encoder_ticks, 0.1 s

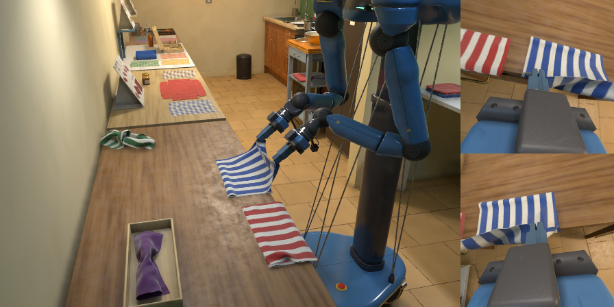R joints -36 -29 134 -29 -63 37, 394 -109 919, 77 2 -64, 3 -100 0, 2. L joints -42 -27 133 -35 -69 46, 388 99 918, 77 3 -64, 3 -100 0, 2. Torso joints 688. Base. Camera 806 1322 1540, -17 -89 -42, -98 20 -2
1644,1723,3569,1723,1327,2467,2,1572,1740,3556,1651,1267,2568,2,688,0,0,2048

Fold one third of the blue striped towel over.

1633,1715,3571,1715,1326,2480,0,1560,1733,3558,1643,1264,2582,2,688,0,0,2048
